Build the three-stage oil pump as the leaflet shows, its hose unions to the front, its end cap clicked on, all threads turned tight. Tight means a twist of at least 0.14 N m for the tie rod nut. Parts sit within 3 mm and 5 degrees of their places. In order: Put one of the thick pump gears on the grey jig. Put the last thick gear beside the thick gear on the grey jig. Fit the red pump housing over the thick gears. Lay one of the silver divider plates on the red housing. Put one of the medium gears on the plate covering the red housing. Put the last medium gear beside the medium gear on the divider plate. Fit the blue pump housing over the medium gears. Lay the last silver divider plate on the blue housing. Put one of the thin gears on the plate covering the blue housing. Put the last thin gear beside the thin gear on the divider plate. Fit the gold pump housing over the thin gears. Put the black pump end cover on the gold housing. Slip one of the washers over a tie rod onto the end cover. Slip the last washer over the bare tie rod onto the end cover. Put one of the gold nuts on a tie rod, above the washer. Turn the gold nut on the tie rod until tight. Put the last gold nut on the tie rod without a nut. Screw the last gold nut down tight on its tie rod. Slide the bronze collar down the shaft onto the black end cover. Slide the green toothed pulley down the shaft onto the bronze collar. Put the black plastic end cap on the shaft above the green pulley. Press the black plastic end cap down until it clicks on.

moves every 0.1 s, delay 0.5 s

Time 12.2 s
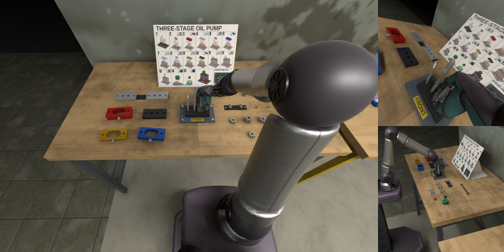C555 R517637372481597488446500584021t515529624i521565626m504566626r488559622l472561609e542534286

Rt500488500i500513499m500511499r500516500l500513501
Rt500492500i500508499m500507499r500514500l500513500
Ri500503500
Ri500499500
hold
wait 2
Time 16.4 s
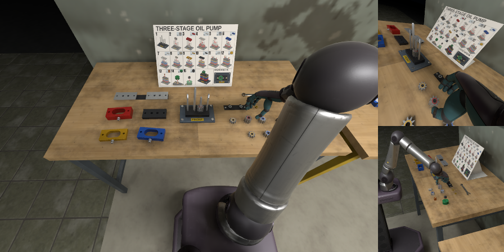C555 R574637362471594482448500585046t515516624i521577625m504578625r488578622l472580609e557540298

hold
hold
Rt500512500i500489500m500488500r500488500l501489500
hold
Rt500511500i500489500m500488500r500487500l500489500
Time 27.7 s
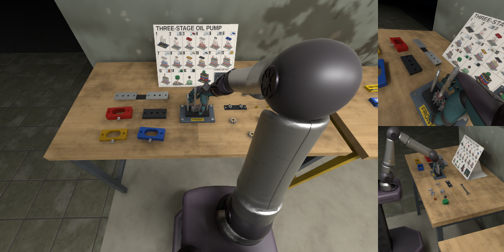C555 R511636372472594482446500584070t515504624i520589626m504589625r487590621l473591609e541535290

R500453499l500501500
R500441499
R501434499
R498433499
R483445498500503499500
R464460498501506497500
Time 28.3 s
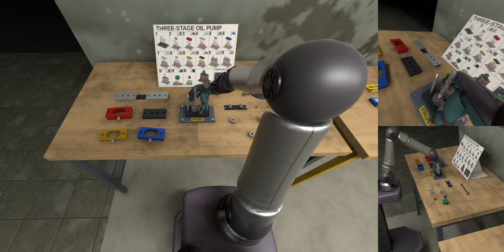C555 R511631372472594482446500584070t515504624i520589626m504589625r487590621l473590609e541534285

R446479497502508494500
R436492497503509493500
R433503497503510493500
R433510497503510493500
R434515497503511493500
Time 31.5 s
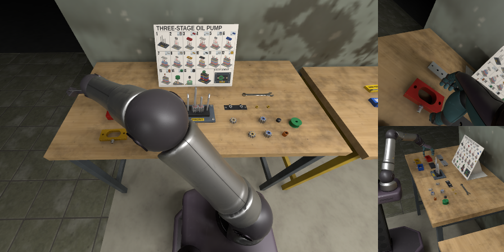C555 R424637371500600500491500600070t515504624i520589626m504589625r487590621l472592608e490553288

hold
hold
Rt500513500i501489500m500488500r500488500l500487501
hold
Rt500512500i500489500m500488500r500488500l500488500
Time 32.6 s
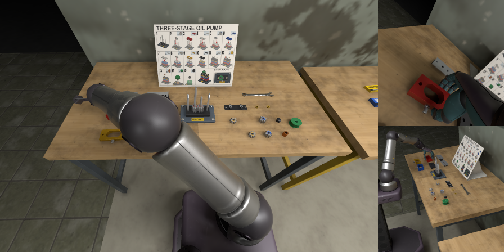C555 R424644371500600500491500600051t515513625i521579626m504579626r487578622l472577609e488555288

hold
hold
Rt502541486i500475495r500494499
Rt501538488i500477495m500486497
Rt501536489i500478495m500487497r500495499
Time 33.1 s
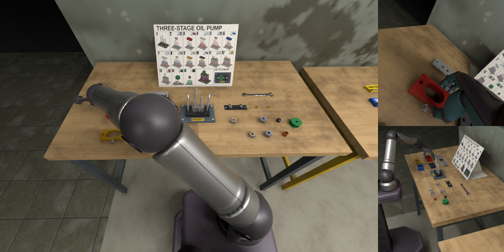C555 R424644371500600500491500600047t516517624i521579625m504579625r488578622l472576609e488555288

R500496499t500532491i500480496m500488497
R500490499t500531492i500481497
R501480499t499530492i500482497r501496499
R503468499m501489498
R513459500i500483497
R528451500500501501500
R545452500500502502500t501532491i499482496m500488497r500496500
R556456500
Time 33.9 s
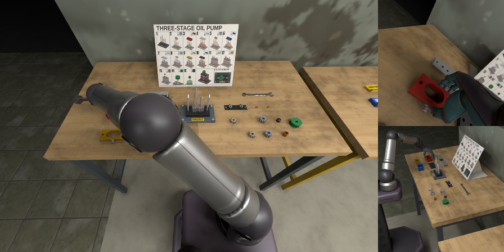C555 R424643371500600500491500600048t516516625i521579626m504579625r487578621l472574609e489554288

R561462500500502502500
R563465500500502502500t501534490i500481496
R564466500
R564466500500502502500
R564465500
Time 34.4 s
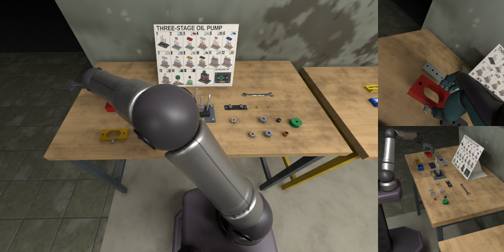C555 R434625372499600500492500600048t515516624i521579625m504579625r488579621l472574609e502544284

R563465500500502502500
R564467499
R566471499500502502500
R568478499
R570486500
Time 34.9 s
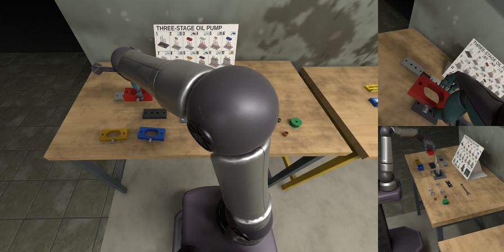C555 R460611372496600500495500600048t515516624i521579625m504579625r488579621l472574609e521534276

R571493500
R571498500499501500500
R565507500
R554520500
R537527500
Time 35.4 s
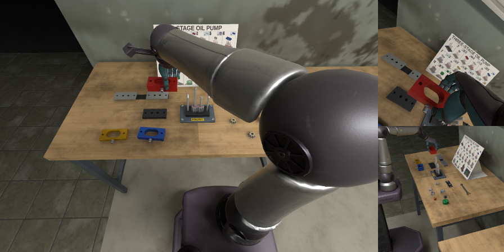C555 R488599372493600500497499600048t515516624i521579625m504579625r488579621l472574609e537530266

R520525499
R508516499
hold
hold
hold
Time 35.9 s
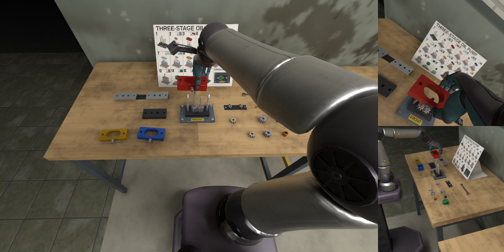C555 R515602373493600499498500600048t515516624i521579625m504579625r488579621l472574609e542530261

hold
hold
hold
hold
R501499499501499500500
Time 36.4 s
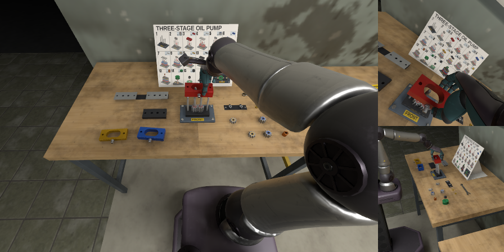C555 R518608373494600499498500600048t515516624i521579625m504579625r488579621l472574609e541530262

R500499499501498499500
R500501498501498498500
R500502499
R501503499
R501503499
R501504499
R501504499
R501503499
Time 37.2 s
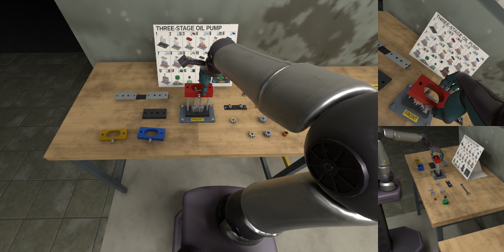C555 R518609372496600500496500600048t515516624i521579625m504579625r488579621l472574609e541530262

hold
hold
hold
R501504499
R501510499
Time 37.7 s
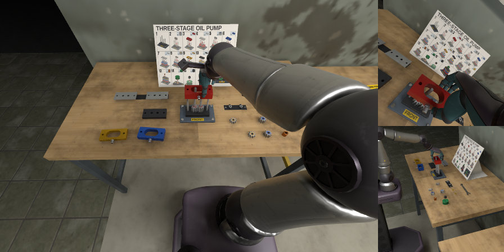C555 R518611373496600500496500600048t515516624i521579625m504579625r488579621l472574609e541530263

R501519499
R501525499
R501530499
R501533499
R500533499
R501531499
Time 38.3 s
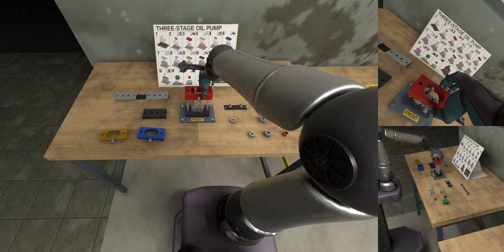C555 R518614373496600500496500600048t515516624i521579625m504579625r488579621l472574609e540530264

R501527498
R501521499
R500515499
R501508499
R501504499
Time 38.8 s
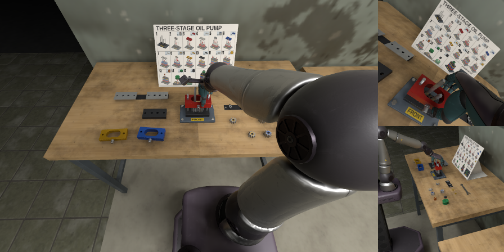C555 R518628373496600500496500600048t515516624i521579625m504579625r488579621l472574609e536531271

hold
hold
hold
R501499498t501527494i500486498m500491498
Rt500509499i500495500m500497500r500499500
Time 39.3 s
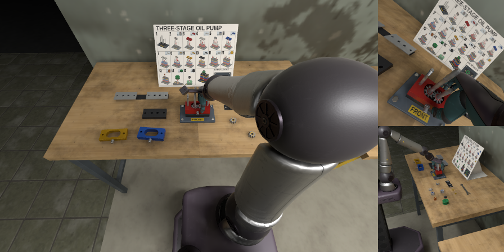C555 R518636372496600500496500600048t515516624i521579625m504579625r488579621l472574609e534532275

Rt500499500i500501500m500501500r500501500l500501500
Rt500497500i500503500m500503500r500503500l500504500
Rt500495500i500505500m500505500r500505500l500506500
Rt500488499i500512499m500512499r500512500l500515500
Rt500490500i500508500m500508500r500507500
Rt500495500i500503500m500503500
Rt500501500l501502499
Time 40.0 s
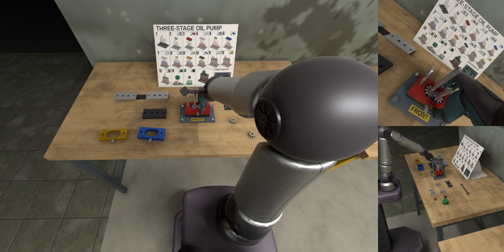C555 R518636372496600500496500600052t515513624i521581626m504581626r487580622l472575609e534532275

hold
hold
hold
R501497499
R501486499
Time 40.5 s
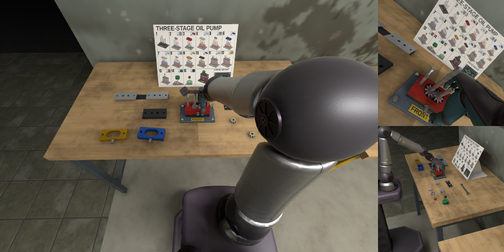C555 R518636372495600500496500600070t515504624i521589626m504589625r487589622l472590609e534532275

R501471499
R500454499l499504499
R501443499
R501436499
R499436501
R487445507
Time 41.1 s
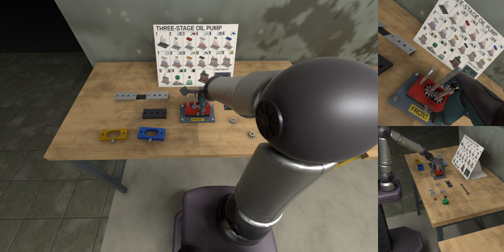C555 R518634372496600500496500600068t515505624i521589626m504588625r487589622l474587610e535531272

R473458514
R458475522
R449489527
R445498530e466506535
R443503531501500501500e462509535
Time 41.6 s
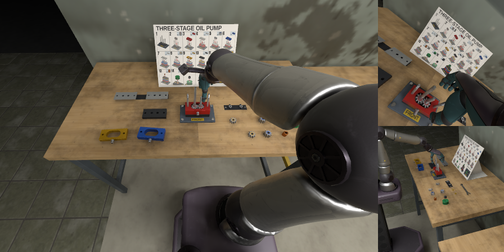C555 R517607373495600501496499600068t515505624i521589626m504588625r487589622l473591609e541530262

R445510530
R447518529
R452529526
R456536524501500501500
R459542522
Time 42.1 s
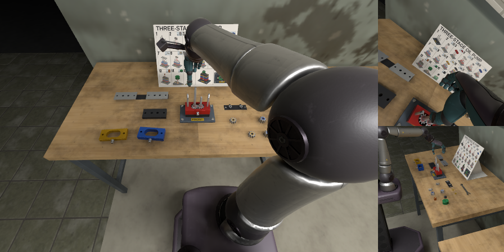C555 R499601383496600500496500600068t515505624i521589626m504588625r487589622l473591609e530532275

R462545521501501501500
R466549518
R472550515
R482542509501500501500
R492529504
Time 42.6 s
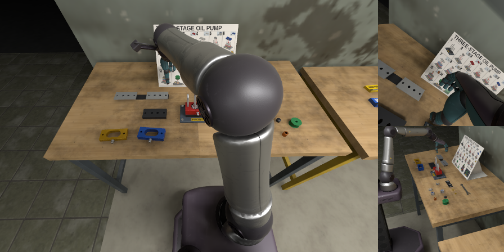C555 R477612395495600501496499600068t515505624i521589626m504588625r487589622l473591609e515540289

R499515500
hold
hold
hold
hold
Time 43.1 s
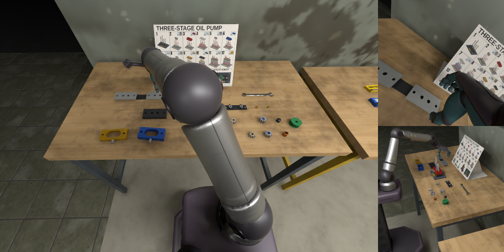C555 R464632403495600501497498600068t515505624i521589626m504588625r487589622l473591609e504549298

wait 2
R499506500500501500500
R497514500500501499500
R496524500500501499500
R496528499
R498526499500501500500
R499519499
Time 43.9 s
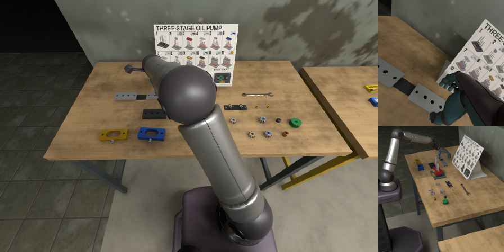C555 R464635403494600502497498600068t515505624i521589626m504588625r487589622l473591609e503550299

R501511499
hold
hold
hold
hold
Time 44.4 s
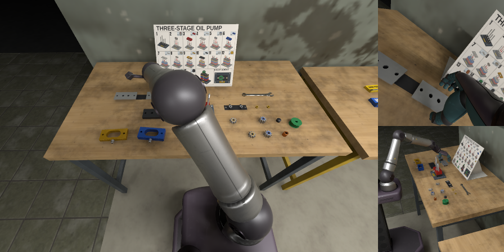C555 R462645403495600502498498600068t515505624i521589626m504588625r487589622l473591609e498554301

Rt500513500i500489500m500488500r500488500l500488501
hold
Rt500512500i500489500m500488500r500488500l500489500
Rt500503500i500501500m500501500r500499500l500499499
Rt501520497i500494499m500498499r500498500
Rt503537490i499485497m500493497r500496499
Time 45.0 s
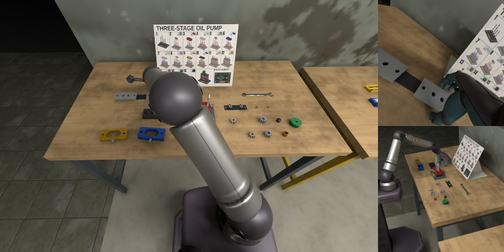C555 R462647403495600502499498600063t515508624i521586626m504586626r487586622l473588610e498554302

Rt503543486i499479496m500489497r501494499
Rt503540487i499478496m501488497r501493499
Rt502543484i500473494m501483496l500495500
Rt502542485
Rt501540486i500475494m500485496
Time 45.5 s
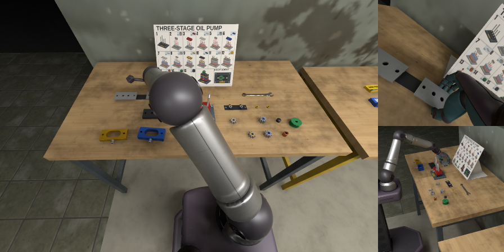C555 R462647403495600502499498600048t516516624i521580625m504580625r487579622l473579609e498555302

Rt501537488i500478495m500486497r500494499
Rt500533491i500481497m500488498r500495499
Rt499530492i500483497m501489498
R501495499t499526494i499486498m501490498r501496499
R501490499t498524495m501491498
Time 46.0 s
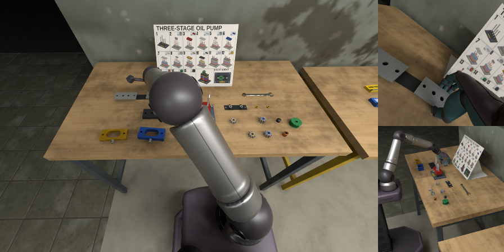C555 R462647403495600502499498600047t516516624i521579625m504579625r487578622l473575609e498554302

R501481499t499523495i500487498r500497500
R501471499r500497500
R505459496t500527494i500486498
R512450493t501532491i499483497m500489497r500495499
R520444488t501536490i499481497m500488497
R527445485t502536489i499481496
R531447482i500480496
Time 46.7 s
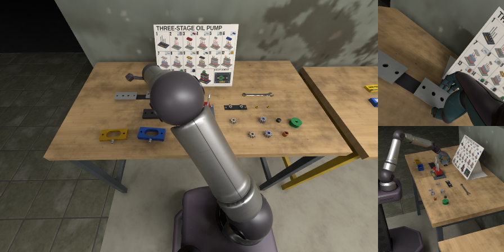C555 R462642403495600502499498600048t515516624i521579625m504579626r487579622l473575609e499553300

R533448481i500481496
R536451479t501535490
R540457476499500501500t501533491i500482497
R546468473t501531491i500483497m500489497
R550481471t500529493i499485498m500490498
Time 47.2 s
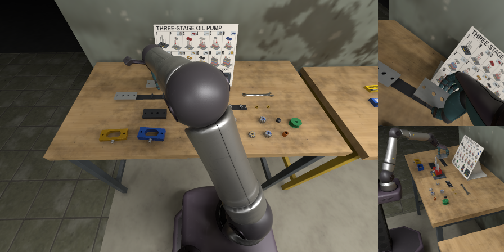C555 R470621398495600502499498600048t515516624i521579625m504579625r487579621l473575609e510543292

R553492469t500528493r501496500
R555498468500500500500t500527494i499486498
R555500468m501491498
R555501468
R547501473
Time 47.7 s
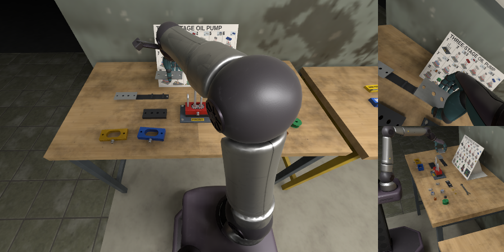C555 R487604388494600501499498600048t515516624i521579625m504579625r487579621l473575609e525534279

R533501480t501530493i500484498m500490498
R519500489t501532492i500483497m500489498r500495499
Rt501533491
hold
Rt501532492
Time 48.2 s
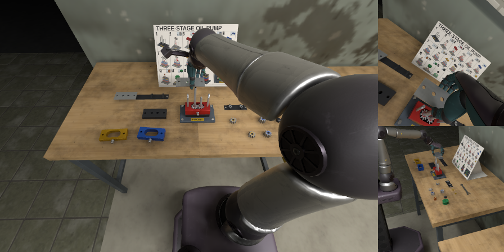C555 R510604375494600502499498600048t514516624i521579626m504579626r488579622l473575609e539530264

hold
hold
Rt501531492i500485497
Rt501530493m500490498
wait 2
R501499499500499501500
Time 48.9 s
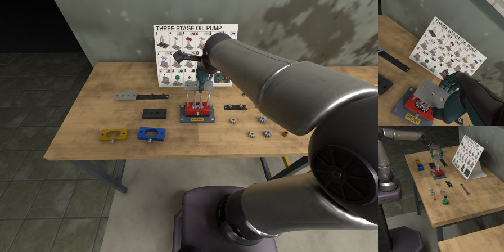C555 R515605373494600501499499600048t514516624i521579626m504579626r487579622l473575609e542530261

R501500499500498501500
R502501499500498501500
R501503498
R501504498500499500500
R501505499
R501505499
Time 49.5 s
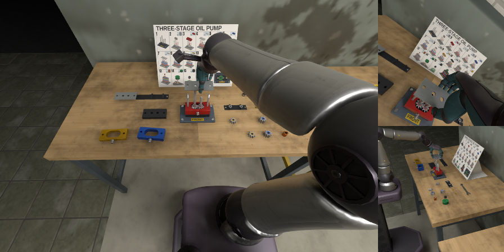C555 R515605373493600501497499600048t514515624i521579625m504579626r487579622l473575609e542530261

R501505499
R501504499
hold
hold
hold
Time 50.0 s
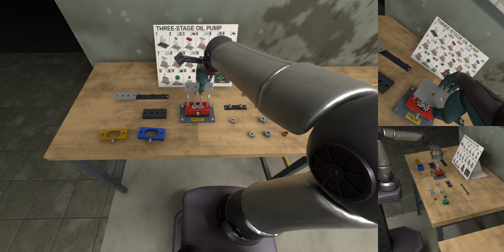C555 R515607373493600501496499600048t514515624i521579625m504579626r487579622l473575609e541530262

R501503499
R501507499
R501512499
R501512499
R501510499
R500507499
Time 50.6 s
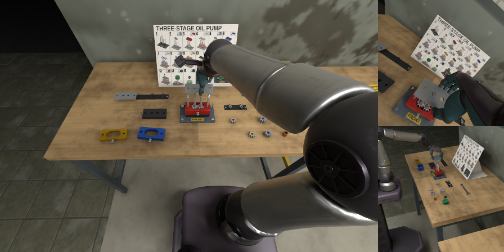C555 R515608373493600501496499600048t514515624i521579625m504579626r487579622l473575609e541530262

R500503499
hold
hold
R501499499
hold
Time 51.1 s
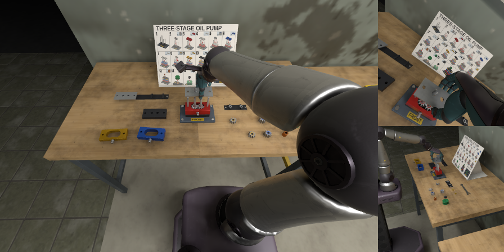C555 R515613372493600501496499600048t514515624i521579625m504579626r487579622l473575609e540530264

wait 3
R501500499
R501502499
R501503499500500499500t502530493i499485498r500496500
R501504499
R501504499
R501505499
R501505499
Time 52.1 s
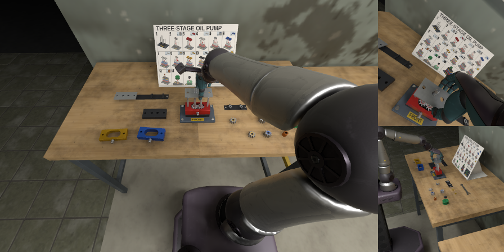C555 R515614373493600501496499600048t514515624i521579625m504579626r487579622l473575609e540530264

R501505499
R501505499
R501505500
R501504500
R501504499
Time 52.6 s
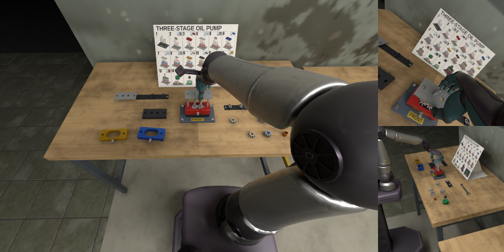C555 R515617373494600501496499600048t515516624i521579626m504579626r487579622l473575609e539530265

R501505499
R501504499
hold
R501500499
hold
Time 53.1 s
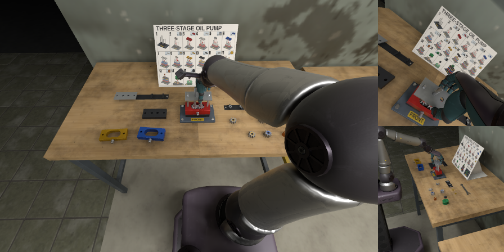C555 R515619373494600501496499600048t515516624i521579626m504579626r487579622l473575609e538530266

hold
R501504499
R501511499
R501521499
R501527499
